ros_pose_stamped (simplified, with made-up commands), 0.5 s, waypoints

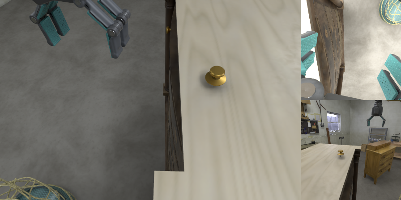R 496 -657 554, -1 0 -100, -12 99 1, 109. Camera 288 -892 772, 51 30 -81, 43 -90 -6
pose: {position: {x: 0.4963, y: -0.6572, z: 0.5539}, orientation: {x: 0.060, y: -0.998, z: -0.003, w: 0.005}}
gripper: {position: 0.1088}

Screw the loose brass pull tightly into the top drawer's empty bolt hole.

pose: {position: {x: 0.5848, y: -0.7370, z: 0.5180}, orientation: {x: 0.135, y: -0.991, z: -0.001, w: 0.000}}
gripper: {position: 0.0938}
